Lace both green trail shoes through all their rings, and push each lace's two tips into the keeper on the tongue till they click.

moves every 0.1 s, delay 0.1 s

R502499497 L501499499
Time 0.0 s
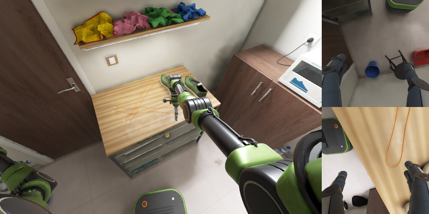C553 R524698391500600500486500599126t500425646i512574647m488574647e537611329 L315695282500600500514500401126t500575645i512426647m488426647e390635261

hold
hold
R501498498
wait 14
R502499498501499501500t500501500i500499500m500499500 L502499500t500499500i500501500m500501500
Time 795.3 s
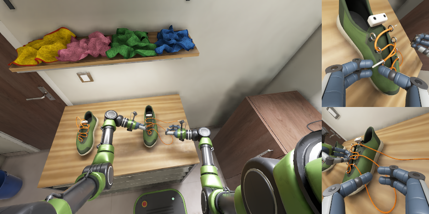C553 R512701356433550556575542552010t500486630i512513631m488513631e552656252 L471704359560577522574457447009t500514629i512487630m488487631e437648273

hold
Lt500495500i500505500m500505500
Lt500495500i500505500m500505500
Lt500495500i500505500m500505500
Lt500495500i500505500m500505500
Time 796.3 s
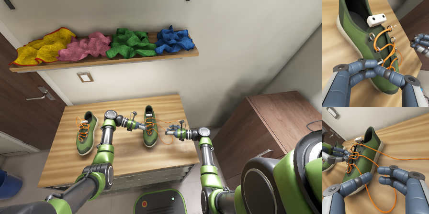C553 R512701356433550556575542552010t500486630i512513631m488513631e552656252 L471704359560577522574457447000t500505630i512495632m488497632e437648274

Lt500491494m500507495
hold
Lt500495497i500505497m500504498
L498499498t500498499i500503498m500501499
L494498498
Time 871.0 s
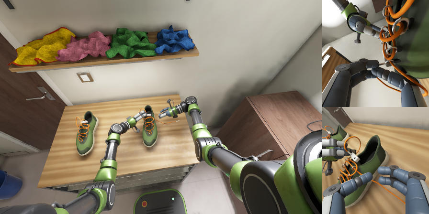C553 R498697382427564524555535576010t500486630i512513631m488513630e551642299 L475688379580487558485590542000t500501626i512499630m488499630e440653258

Li500509494
hold
Lt500491494
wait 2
R505498499504495498500t500498500i500501500m500501500 L500500499t500493495i500507495m500507495
R510498500510489494500 Lt500502499i500499498m500499498
R519497501519481489500i500501500 Lt500511502i500490500m500490500
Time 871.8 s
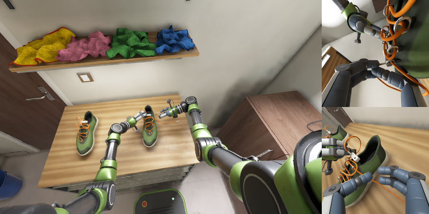C553 R499697382427564524555534577011t500486630i512513631m488514630e551642299 L475688380580487558485590542000t500501626i512499630m488499630e440653258

R525497502528475484500 L499500498t500514503i500487500m500487501
R529497502537471479500 L496500496i500489501
R529499501543468475500 L492500493
R526501499543465472500 L484500487
R522503499539461469500 L477500482499500500500
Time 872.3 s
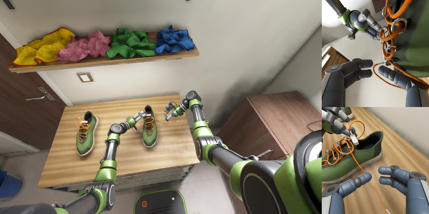C553 R508697383434569528528489595013t500484630i512514631m488514630e551643298 L474689379580487558485590542011t500515629i512486630m488487630e440653257

R518505499532458467500 L473500479493500498500
R515507499525456465500 L472501479486501495500
R512509500517454465500 L477501483478500492500
R510509500511453465500 L484502488472500491500
R508511500507451467500 L490503492469499490500
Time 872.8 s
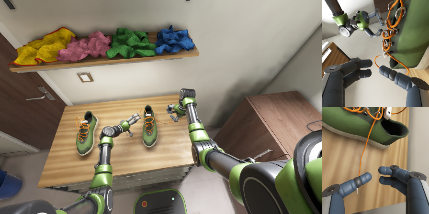C553 R516700384451583527459450577013t500484630i512514631m488514630e547644296 L464689372580491559489595530013t500516629i512486631m488486631e439654252

R507512499506449470500 L493502495468499489500
R507513498506446473500 L495502495468498489500
R507513497506445476500 L497502496469497489500
R507513497505444478500 L498502496469496489500
R506514496504443480500 L498502497469495488500
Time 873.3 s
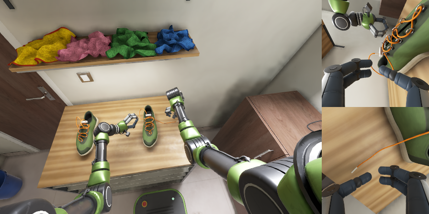C553 R520705383475596509406474520013t500484630i512514631m488514630e540642297 L461691370578505562504599486013t500516629i512486631m488486631e438654255

R506514496502445482500 L498502497469494488500
R505513497501449485500 L499501498470493488500
R505511498500458488500 L499502498470492488500
R504508498500468491500 L500502499470491488500
R503504498500480495500 L500502499471489488500
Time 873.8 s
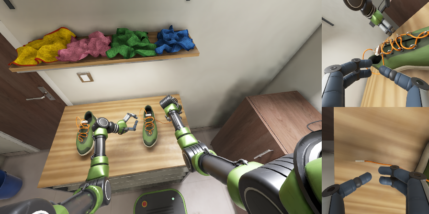C553 R522711382495600501414496450013t500484630i512514631m488514630e538645291 L460692369575520563523582448013t500516629i512486631m488486631e436652260

L500502498471489488500
R501500499500497499500 L500502498471488488500
L500502499472487488500
L500502499472486488500
L500502499473485488500
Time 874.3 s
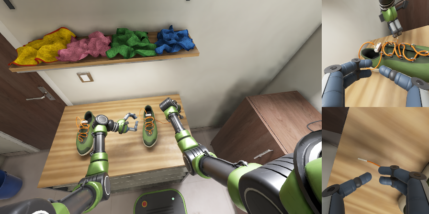C553 R523712382500600500424500435013t500484630i512514631m488514630e538646289 L460694369569534564545550426013t500516629i512486631m488486631e435651264

L500502498474484488500
L500502498474483488500
L500502498475482488500
L501502498475481488500
L501503498476480488500
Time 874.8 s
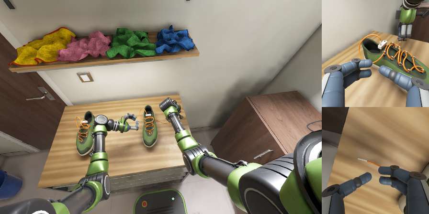C553 R523712382500600500423500436013t500484630i512514631m488514630e538646289 L459695369561547564567512427013t500516629i512486631m488486631e435651264

L501503498477480487500
L500502499478479488500
L500502499479478488500
L500502498481480490500
L501501498485483491500
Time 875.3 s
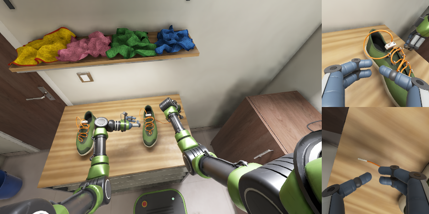C553 R523712382500600500423500436013t500484630i512514631m488514630e538646289 L459697369552559563584478451013t500516629i512486631m488486631e436652260

L501500499490489494500
hold
hold
hold
hold
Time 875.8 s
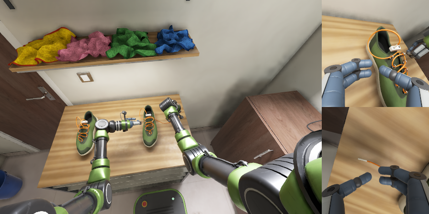C553 R523712382500600500423500436013t500484630i512514631m488514630e538646289 L459697369547564561588465468013t500516629i512486631m488486631e437653257

R504506500500493500500t500501500
R509512501500486500500t500503498i500498499m500498499
R513519502500479500500t500503500i500498500m500498500
R514522502500476501500t500504498i500497499m500497499
R512523502501479500500t500501501i500499501m500499501
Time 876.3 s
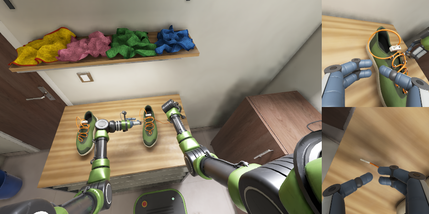C553 R526717383500600499434500425009t500487629i512513630m488513630e540647288 L459697369547563561588465468013t500516629i512486631m488486631e438653257

R509521501501485500500
R505518500t500499501
R503514499
R501509499
hold
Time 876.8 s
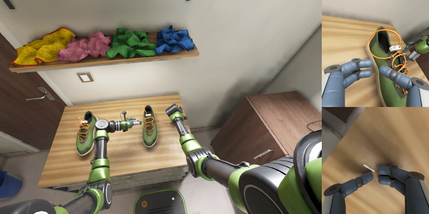C553 R528724383500600500448500415008t500487629i512512631m488512630e542648287 L459697369547563561588466468013t500516629i512486631m488486631e437653257

hold
hold
hold
Rt500504501i500494500m500496501
hold
Rt500504501i500494500m500496501
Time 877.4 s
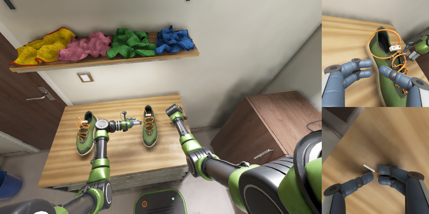C553 R528724384500600500448500415006t500488629i512511631m488512630e542648288 L459697369547563561588466468013t500516629i512486631m488486631e437653258

Rt500505500i500494499m500496500
Rt500505500i500494499m500496500
Rt500504501i500495500m500496501
Rt500504501
Rm500496501
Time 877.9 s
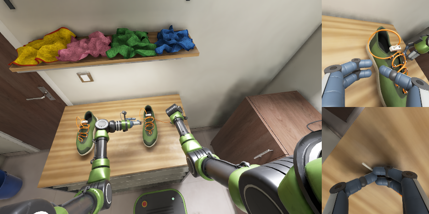C553 R528724384500600500448500415000t500495629i512503631m488506630e542648288 L459697369547563561588466468013t500516629i512486631m488486631e437653257

Rm500495501
Rt500501499m500497500
Rt500506496i500494496m500497498
Rt500510492i500490493m500494495
Rt500514490i500488492m500491494
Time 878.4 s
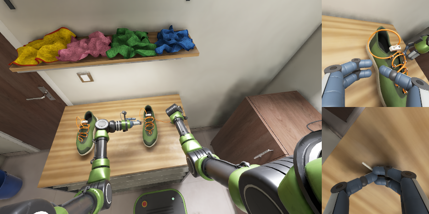C553 R528724384500600500448500415000t500496630i512503632m488504630e542648288 L459697369547563561588466468013t500516629i512486631m488486631e437653258

hold
R501500498t500512492
R501495498m500493496
R499488498501502504500
R495480498503506509500
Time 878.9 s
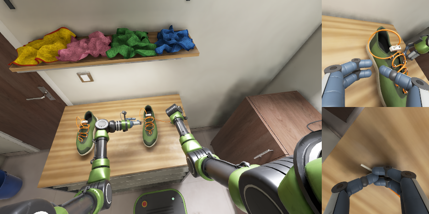C553 R528724383500600500448500415000t500498628i512502631m488502629e542648287 L459697369547563561588466468013t500516629i512486631m488486631e437653257

R490472497506512517500
R485465496507519525500
R481461495508523532500
R479459496507525536500
R477460495505524538500
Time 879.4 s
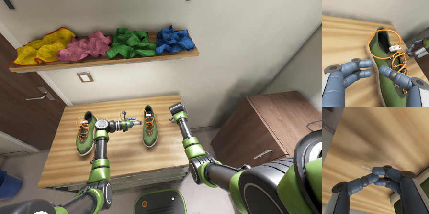C553 R523714383477597510434492425000t500498628i512502631m488502629e545651280 L459697369547563561588466468013t500516629i512486631m488486631e437653257

R476462495502523540500
R475465494500522541500
R474468494498520542500
R472471493496518543500
R472474493495516543500
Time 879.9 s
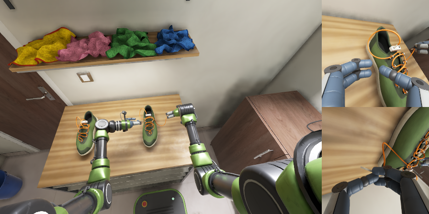C553 R512698381435571528428455448000t500498628i512502631m488502629e549654271 L459697369547563561588466468013t500516629i512486631m488486631e437653257

R470476493493513544500
R470478492492511545500
R468479492491508545500
R468480492491505545500
R466483494491503542500
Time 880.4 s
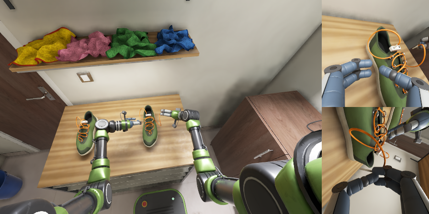C553 R499688379411525538461415465000t500498628i512502631m488502629e551655266 L459697369547563561588466468013t500516629i512486631m488486631e437653257

R463487499492501536500
R462492504494500527500
R464497508
R473500508
R484501504
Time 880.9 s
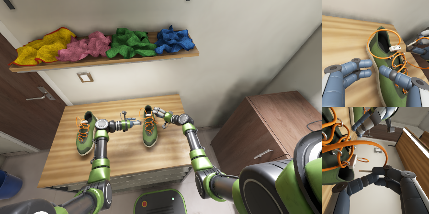C553 R484682380409487539503403475000t500498628i512502631m488502629e549654270 L459697369547564561588466468013t500516629i512486631m488486631e437653257

R493500501
hold
hold
R500499499
hold
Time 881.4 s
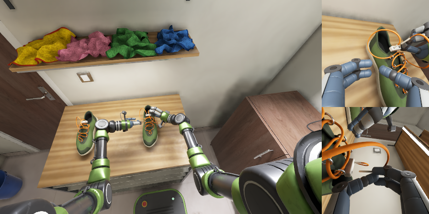C553 R480682381409485539505403476000t500498628i512502631m488502629e548653272 L459697369547563561588466468013t500516629i512486631m488486631e437653257

hold
hold
hold
hold
R501501498499501499500
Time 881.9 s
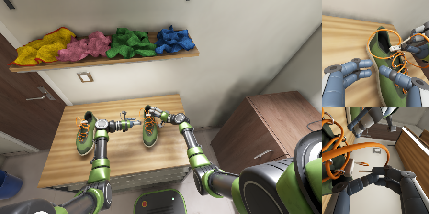C553 R480682381409485539505403476000t500498628i512502631m488502629e548653272 L459697369547563561588466468013t500516629i512486631m488486631e437653257

R502503498498501497500
R503504498497502496500
R503504498497502496500
R502503498497501497500
R501502499
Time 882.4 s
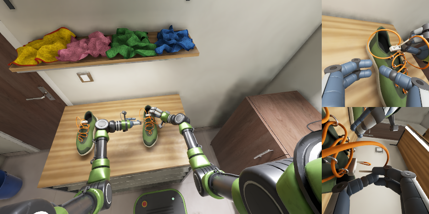C553 R481684381410490541501402478000t500498628i512502631m488502629e548654271 L459697369547563561588466468013t500516629i512486631m488486631e437653257

hold
hold
hold
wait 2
R500499498500500499500
R500500498499500499500
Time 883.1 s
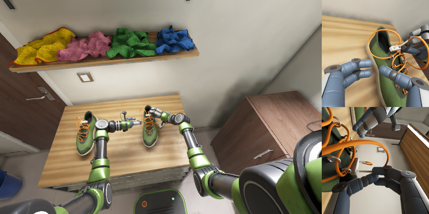C553 R481685381409492542500402480000t500498628i512502631m488502629e548654271 L459697369547563561588466468013t500516629i512486631m488486631e437653257

R500501498
R500503499
R500504499
R500504499
hold
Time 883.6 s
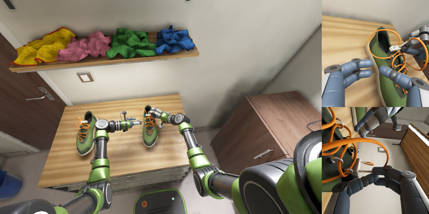C553 R481686381409493542499402481000t500498628i512502631m488502629e548654271 L459697369547563561588466468013t500516629i512486631m488486631e437653257

hold
hold
Rt500508495i500491495m500495498
Rt500505497i500494497m500498499
R501500499
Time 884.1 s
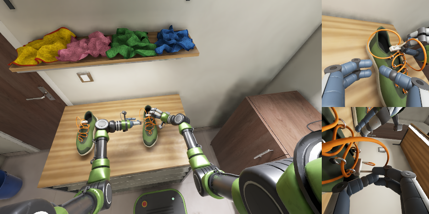C553 R481686381409493542499402481000t500498628i512502631m488502629e548654271 L459697369547563561588466468013t500516629i512486631m488486631e437653257

hold
R501500499
hold
hold
hold
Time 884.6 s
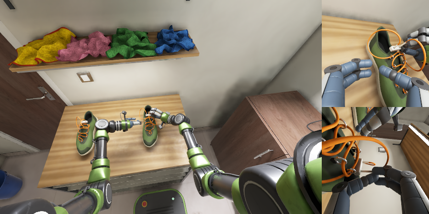C553 R481686381409493542499402481000t500498629i512502631m488504630e548654271 L459697369547563561588466468013t500516629i512486631m488486631e437653257

hold
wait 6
R500501499m500496498
R500503499
R500504499
R501505499
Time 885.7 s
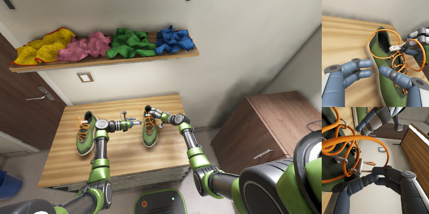C553 R481687381409493542499402481000t500498629i512502631m488504630e548654271 L459697369547563561588466468013t500516629i512486631m488486631e437653257

R501505499t500507496i500493496m500495498
R501506499t500508495i500491495m500494497
R500506499t500509493i500490493m500493496
R500506498t500510492i500488492m500492495
Rt500510492i500486491m500491495
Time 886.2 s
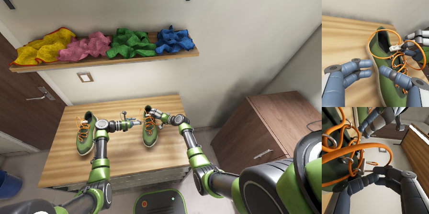C553 R481688381409493542499402481000t500499628i512504633m488503630e548653272 L459697369547563561588466468013t500516629i512486631m488486631e437653258

Rt500510492m500491495
R500499499
R501496499
R501494499
hold
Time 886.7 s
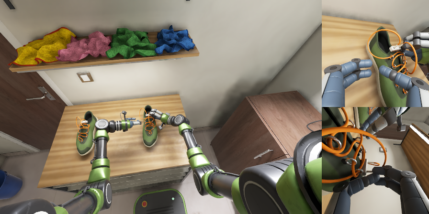C553 R481689381409493542499402481000t500500628i512502632m488503629e548653272 L459697369547563561588466468013t500516629i512486631m488486631e437653257

hold
R500497499
R500498499
hold
hold
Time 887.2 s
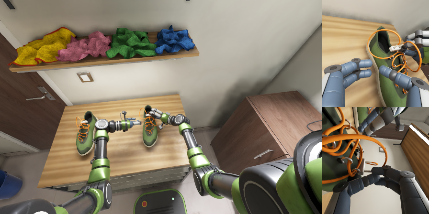C553 R481688381409493542499402481000t500500627i512501631m488503629e548654271 L459697369547563561588466468013t500516629i512486631m488486631e437653257

hold
hold
hold
hold
hold
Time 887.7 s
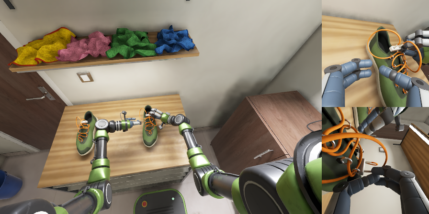C553 R481688381409493542499402481000t500500627i512501631m488503629e548654271 L459697369547563561588466468013t500516629i512486631m488486631e437653257

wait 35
Rt500508493i500491493m500493495
R500500499t500500497i500499496m500500498
Rt500489501i500509499m500508501
R501500499t500486503i500513500m500512502
R504500497t500488503i500512501m500510502
R510500494t500493502
R519498490
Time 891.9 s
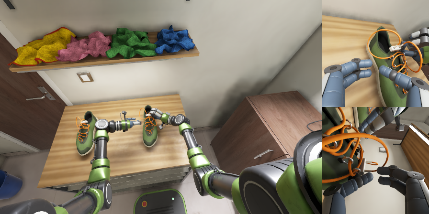C553 R482688380409493542499402481010t500486629i512513631m488513630e548654271 L459697369547563561588466468013t500516629i512486631m488486631e437653257

R528496487t500499500i500501500
R533494485
R533495484
R523496488
hold
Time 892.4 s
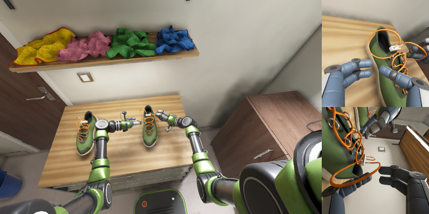C553 R493687375409493542498402481013t500484630i512515631m488514630e551655265 L459697369547563561588466468013t500516629i512486631m488486631e437653257

R505498497
R501499498
hold
hold
R511498500t500492500i500508500m500509500 L495492491t500508500i500491500m500491500
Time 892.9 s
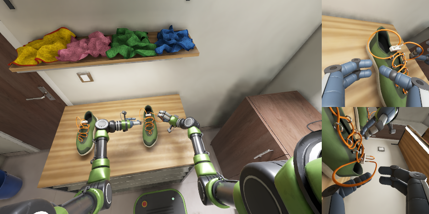C553 R495687374409493542499402481013t500484630i512515631m488514630e551655263 L459697369547563561588466468013t500516629i512486631m488486631e437653257

R523496501t500483500i500517500m500517500 L489483481t500517500i500483500m500483500
R538494502t500482503i500518503m500518503 L484473466t500518503i500482503m500482503
R548490500i500513503 L484467453
R550484487 L487465443
R546479472 L492466438t500502501
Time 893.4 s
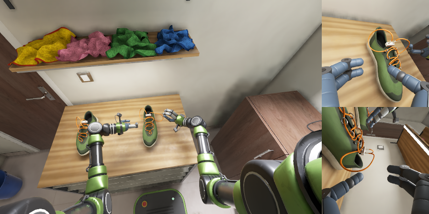C553 R507685375409493542499402481050t500466632i512533633m488533633e553655263 L454689358547563562588466468050t500534632i512467633m488467633e438655249

R537475458 L495471444
R529472451 L497477454
R520475455 L498486471
R514480463 L499493485
R508487477
